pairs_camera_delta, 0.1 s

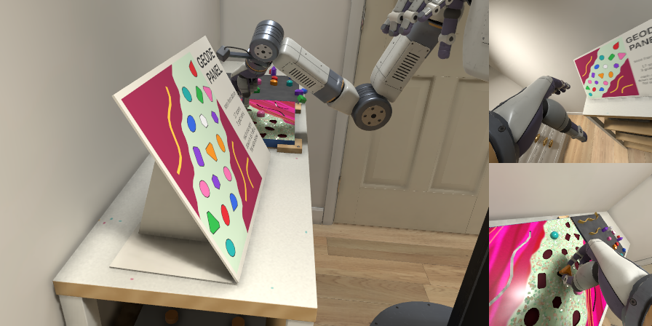R -9 -154 1090, -3 88 48, -40 -45 80, 11, tips 15 30 124, 15 66 125, 7 45 63, -10 42 56, -22 42 51. L 248 -176 566, -34 89 30, 86 16 49, 96, tips 15 12 123, 21 -106 124, 4 -106 125, -13 -107 122, -28 -104 102. Base. Camera 1257, 2 -89 -45

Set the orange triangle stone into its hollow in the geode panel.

R: position x=+1 y=+4 z=+1 rotation rx=+0.3 ry=+0.6 rz=-0.1 grip=-11 thumb thumb_x=+1 thumb_y=+11 thumb_z=-3 index index_x=+2 index_y=-10 index_z=-3 middle middle_x=+0 middle_y=+0 middle_z=+0 ring ring_x=+0 ring_y=+0 ring_z=+0 little little_x=+0 little_y=+0 little_z=+0 | L: position x=+0 y=+0 z=+0 | base forward=+0 left=+0 turn_left=+0.0
